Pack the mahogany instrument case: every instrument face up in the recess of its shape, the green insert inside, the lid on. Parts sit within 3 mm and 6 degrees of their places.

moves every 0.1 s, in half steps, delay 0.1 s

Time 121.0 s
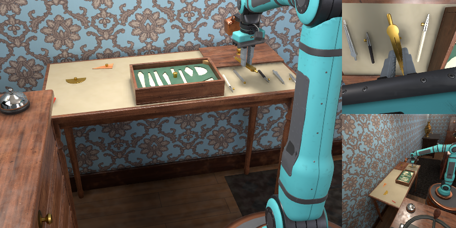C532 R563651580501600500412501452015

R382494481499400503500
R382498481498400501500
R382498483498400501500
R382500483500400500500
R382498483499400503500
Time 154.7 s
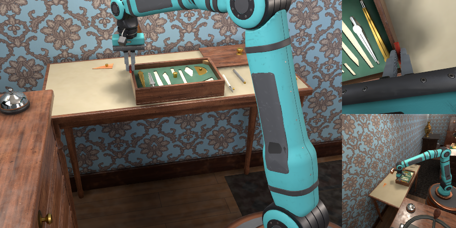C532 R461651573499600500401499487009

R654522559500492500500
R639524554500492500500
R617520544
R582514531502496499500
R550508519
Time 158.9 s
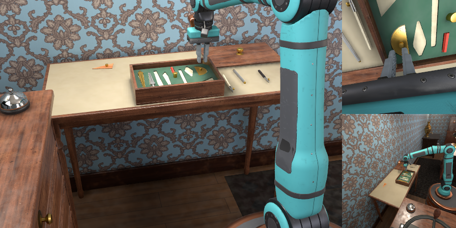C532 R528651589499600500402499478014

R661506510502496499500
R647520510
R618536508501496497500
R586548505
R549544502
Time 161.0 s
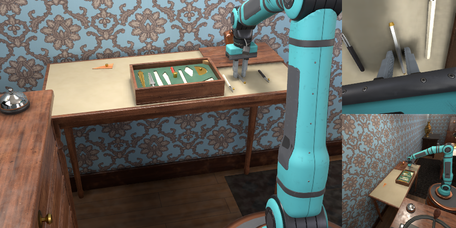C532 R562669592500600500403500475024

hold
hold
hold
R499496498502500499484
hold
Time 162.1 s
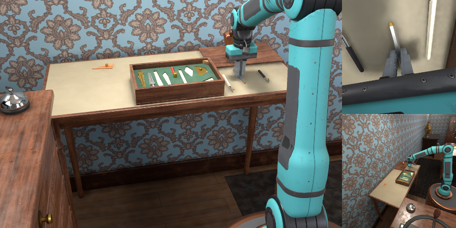C532 R562670592500600500403500475009

R501474497
R498458496
R494440496
R486426493
R463422486500502500500
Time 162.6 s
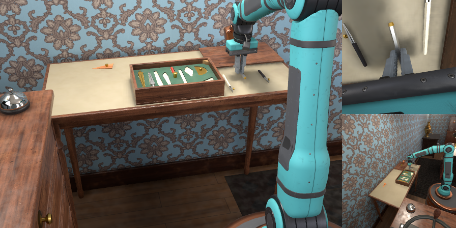C532 R562663592500600500403500475009

R437428478
R401444466
R373460457500504500500
R354476450
R345490445500504500500
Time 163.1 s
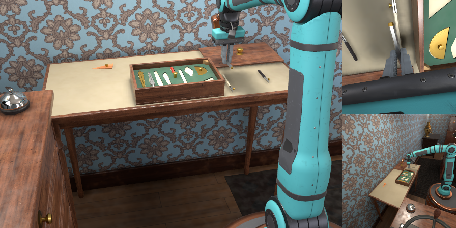C532 R542651586500600500403500477009

R343500444500504500500
R345508445500504500500
R361520451499504503500
R382530459499504503500
R419532471
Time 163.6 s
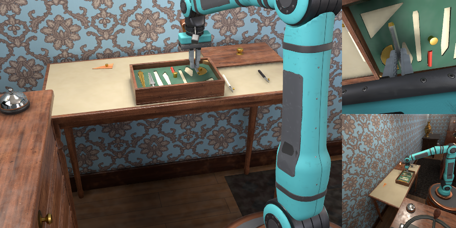C532 R514652577501600501402501480009

R451526483
hold
hold
R498500496
hold
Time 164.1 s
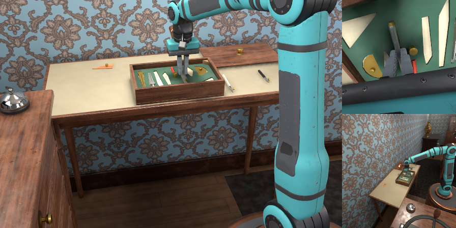C532 R506657574500600500402500481009

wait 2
R500500500
R500504500
R500508500
R502510499
R502508499
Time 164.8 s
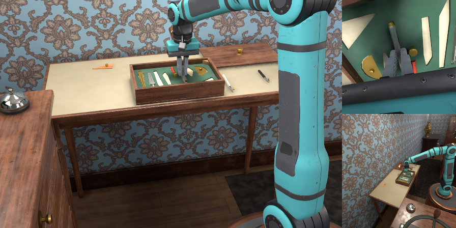C532 R506658574500600500402500481009

R501506497
hold
hold
hold
hold
R502498499500500500505
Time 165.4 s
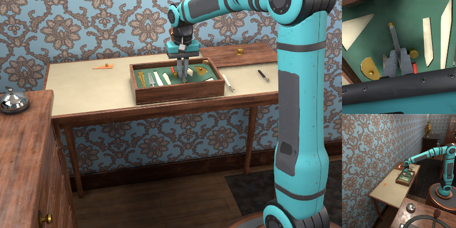C532 R506659574500600500402500481009

hold
hold
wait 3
R499492498
R501484497
R505468498
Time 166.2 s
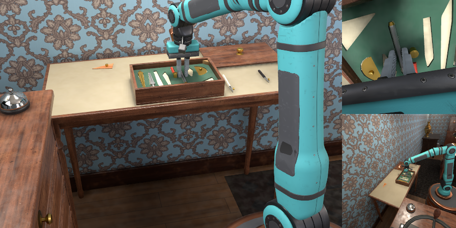C532 R506658574500600500402500481014

R515456500
R539456500500502500500
R568464500
R607478500500504500500
R636488500500506500500
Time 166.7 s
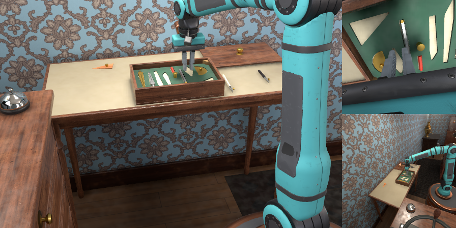C532 R513652574500600500402500481014

R654494500
R656496500502506499500
R638498499
R616500498501504497500
R578508498
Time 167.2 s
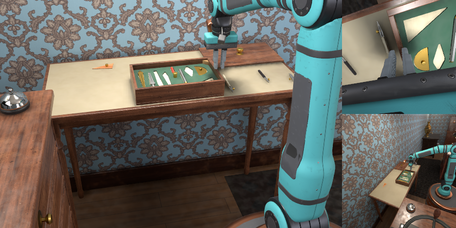C532 R542651574499600500401499485014

R546520499499502498500
R521536497
R508548499
R504544498
R501532497
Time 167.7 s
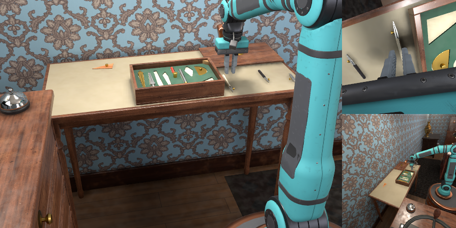C532 R550657574500600500401500486014

R499516498
hold
hold
hold
hold
R499504503500500500510
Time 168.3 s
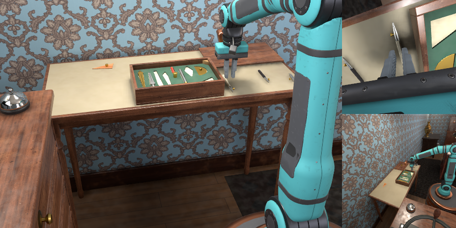C532 R550661574500600500401500486014

R499510507
R497524517500498500500
R496534520
R497538517
R499536507
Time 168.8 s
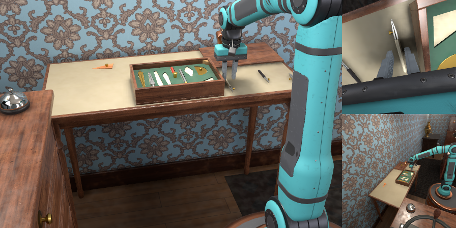C532 R549665577500600500401500485024

R499526503
R499516498
hold
hold
hold
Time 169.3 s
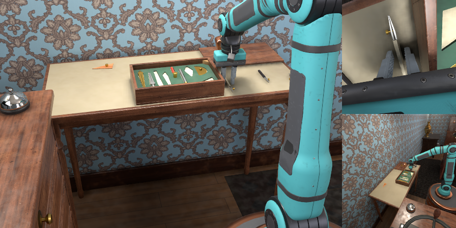C532 R549670578500600500401500485024

R500498500502500499484
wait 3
R501498497500500500497
hold
hold
R499492498
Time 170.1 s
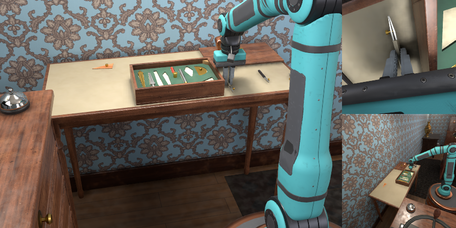C532 R549670578500600500401500485009

R499482498
R499458498
R499436498
R499416498
R498410496
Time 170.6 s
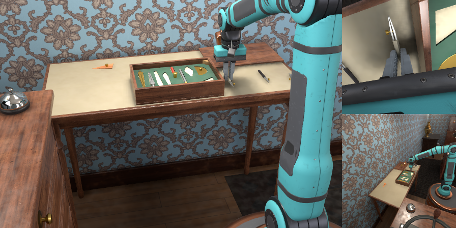C532 R549663578500600500401500485009

R489422496
R473444495
R443468491500498500500
R411486488
R380494482
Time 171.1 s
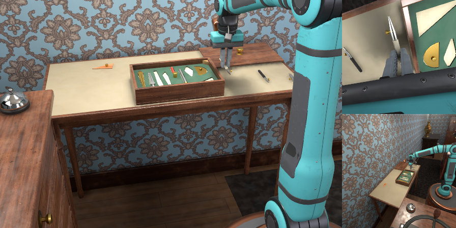C532 R542651577500600500401500485009

R358498479500498500500
R345498478501496502500
R340496476
R338496477
R340498476498498501500
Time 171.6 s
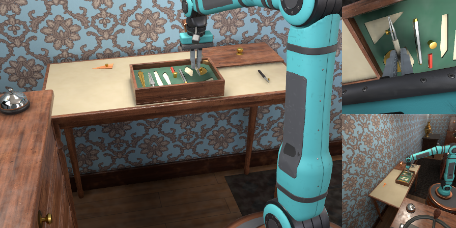C532 R515650574501600501402501483009

R348502479
R361510480499496503500
R390520484
R422530487501498502500
R455530494
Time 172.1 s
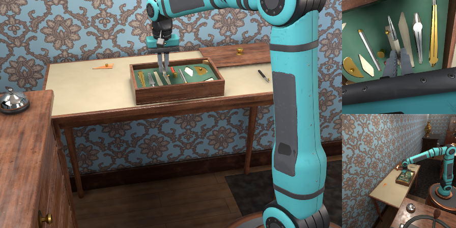C532 R485653570500600500402501481009

R479524497
hold
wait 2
R502498499
hold
hold
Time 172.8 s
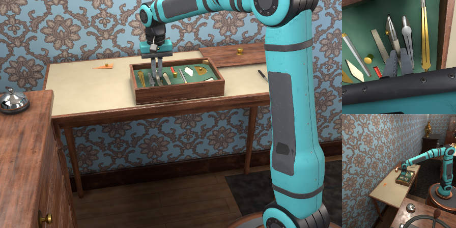C532 R482657570500600500402500481009

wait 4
R502500499
R504502498
R504508498
R502510499
R502510499
hold
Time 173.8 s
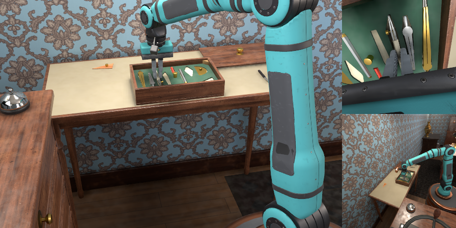C532 R483658570500600501402500481009

R502502499
hold
hold
R502498499500500500505
hold
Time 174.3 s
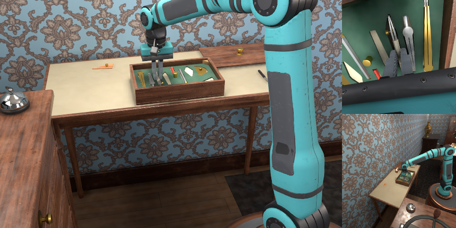C532 R483659570500600501402500481011

hold
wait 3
R501492497
R499482498
R496466502500504500500
R489454509500510500500
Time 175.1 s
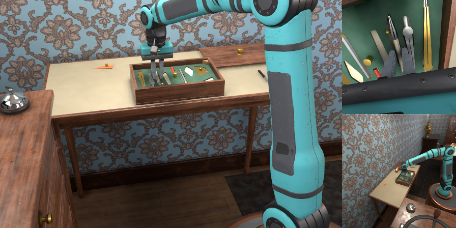C532 R483658570500600500402500481014

R469456527500524500500
R445466547500542500500
R414480572500562500500
R392490591500578500500
R377496602501590502500
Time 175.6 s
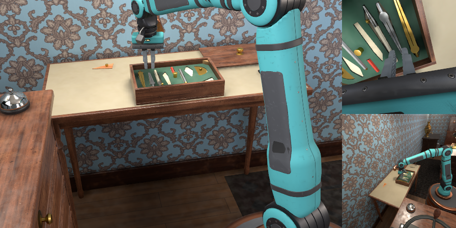C532 R473651578500600500400500506014

R371498607501594502500
R369502608501596502500
R370508610501596502500
R372522609501596502500
R374534605500592500500
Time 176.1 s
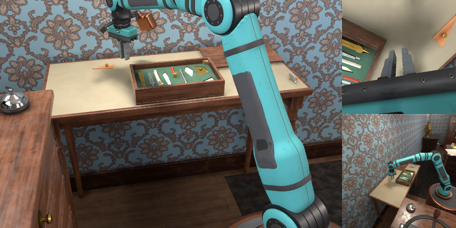C532 R447652601500600500425500567014

R386542593500584500500
R404542579501570502500
R433532557501550502500
R461520535501530502500
hold
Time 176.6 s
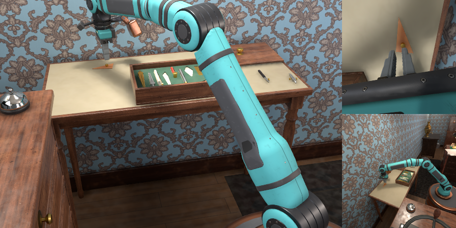C532 R426660618501600500470500595014

hold
hold
hold
R503504501500500500511
R504510500
R509522500
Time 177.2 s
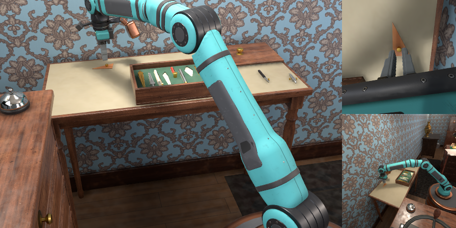C532 R425661619500600500472500596024

R511530500
R509534500
R504532500
R504524500
R502514499
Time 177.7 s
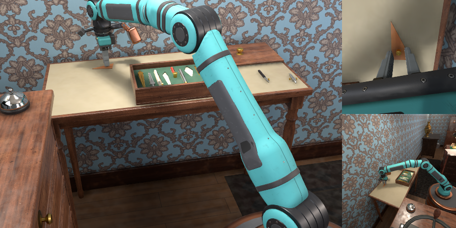C532 R427667620500600500472500596025

hold
hold
R502498499
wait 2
R502496499500500500484
hold
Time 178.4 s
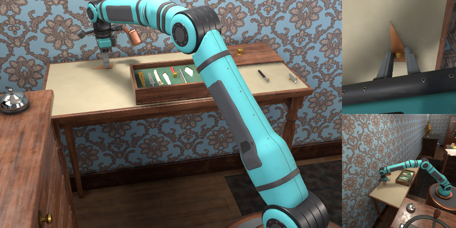C532 R427669620500600500472500596025

hold
R502496499501500502497
hold
hold
hold
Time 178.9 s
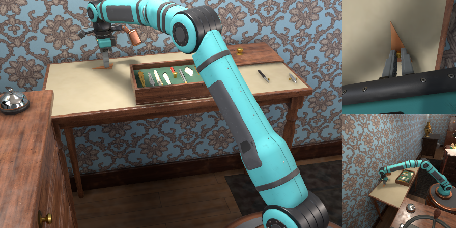C532 R427669620500600501472499596011

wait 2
R502494499
R502486499
R504476498498500501500
R507462497
R516450493
R539440480500498500500
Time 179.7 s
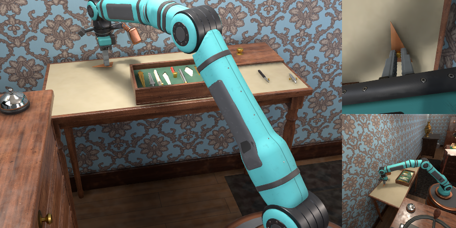C532 R427666619500600500472500596011

R568434465
R600432446500496500500
R625438432500494500500
R641450423500494500500
R651464421500494500500
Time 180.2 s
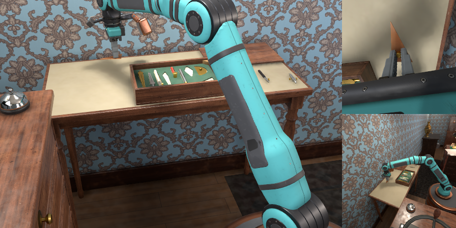C532 R440654612499600500470500595011

R652478418500494500500
R653486417499492498500
R653492417499492498500
R652496418499492498500
R653496417499494498500
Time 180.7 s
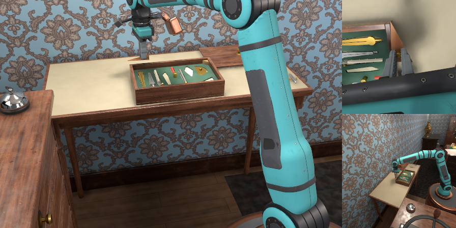C532 R474650594499600500465500593011

R652498418499494498500
R653498417499494498500
R652500418502492499500
R652508418
R648516420501494497500
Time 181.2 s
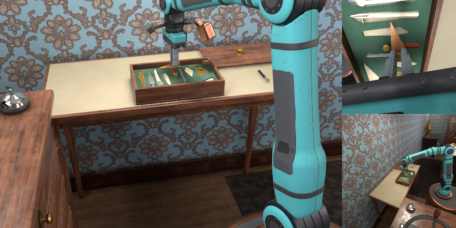C532 R501650579499600500461500592011

R632526427499494498500
R611528439499494498500
R577524456
R548516474
R522508486
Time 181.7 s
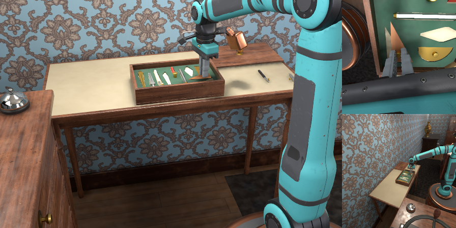C532 R526654565499600500457499590011

hold
hold
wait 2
R500500500
R500504500
R500510500
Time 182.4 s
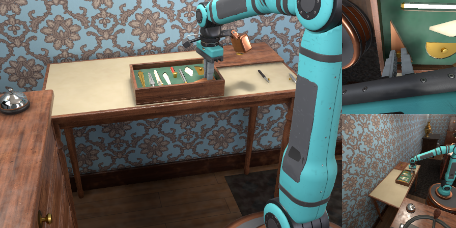C532 R529656563500600500457500590011

R501514497
R501512497
hold
R499502498
hold
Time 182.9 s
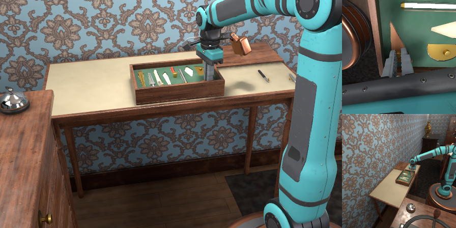C532 R529658563500600500457500590011

hold
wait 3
R502498499500500500505
hold
hold
hold
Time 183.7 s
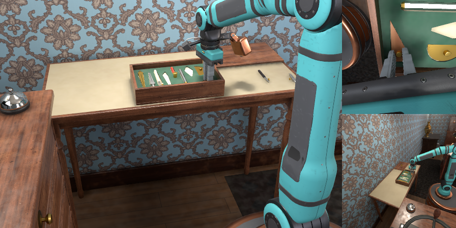C532 R529659563500600500457500590016

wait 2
R499492498
R499484498
R501470497
R504458498
R515458504500508500500
R533466509500522500500
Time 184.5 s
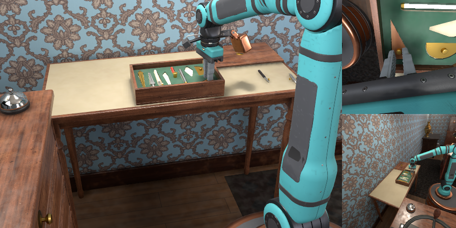C532 R529654563500600500457500590016

R564478519500542500500
R595488529500562500500
R623494539500580500500
R639498545499592498500
R649498547499600498500
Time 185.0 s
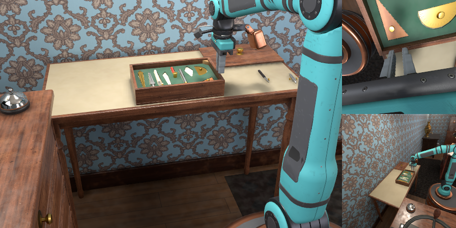C532 R542651567499600500486500599016

R651500548499602498500
R654504549499602498500
R654508549501602497500
R654516549501602497500
R653524547501602497500
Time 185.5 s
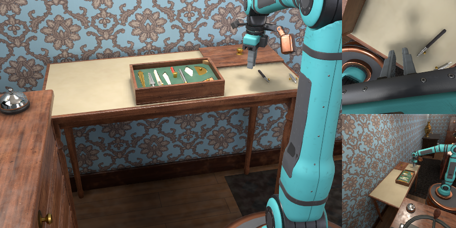C532 R572651577499600500553501585016

R653532547499600498500
R649536547499598498500
R633534541499588498500
R612528533499574498500
R578518522501552497500
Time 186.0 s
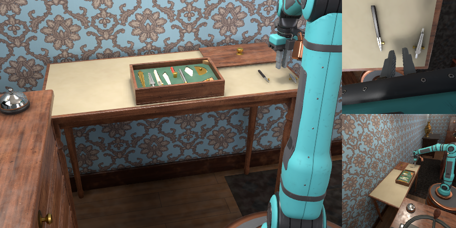C532 R605658587499600500597501526016

R548510513502530499500
R522502505502514499500
hold
hold
hold
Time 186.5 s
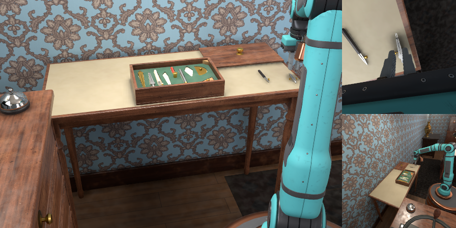C532 R613660589500600500600500508016

hold
R499498498
hold
R497498497
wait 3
R499498498
hold
hold
R499502498500500500508
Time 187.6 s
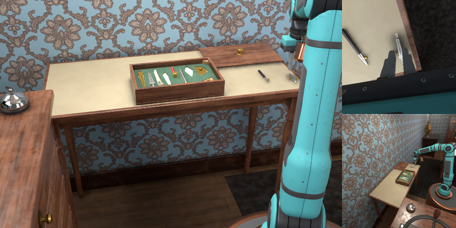C532 R613661590500600500600500507016

R499510498
R501522497
R501532497
R501536497
R499534498
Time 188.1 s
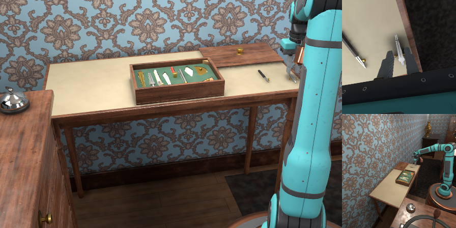C532 R613665590500600500600500507024

R498524496
R498514496
hold
hold
hold
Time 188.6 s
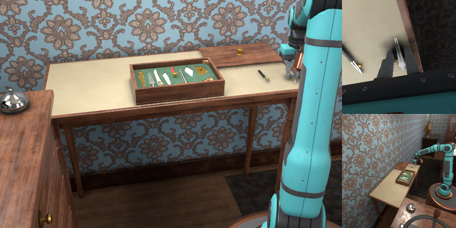C532 R613669589500600500600500507024

hold
R499498498500500500485
hold
hold
R499496498500500500497
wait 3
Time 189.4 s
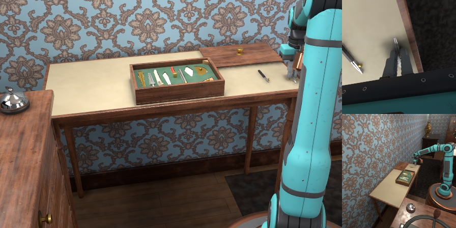C532 R613669589500600500600500507009

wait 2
R501494497
R501486497
R499476498
R497464497502498499500
R490452498501492497500
R474442496499478498500
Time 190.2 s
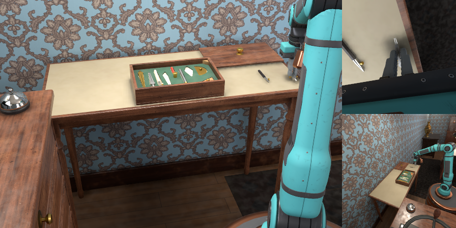C532 R613666589500600500600500508009

R455436494500458500500
R431436494500436500500
R413440491500418500500
R399452491500406500500
R392464490500402500500
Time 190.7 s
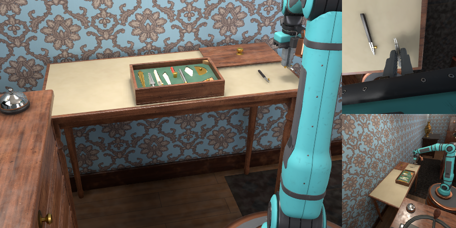C532 R603655589501600500593499538009

R392476490500400500500
R391484488500398500500
R391492488500398500500
R389496489499398503500
R389498489499398503500
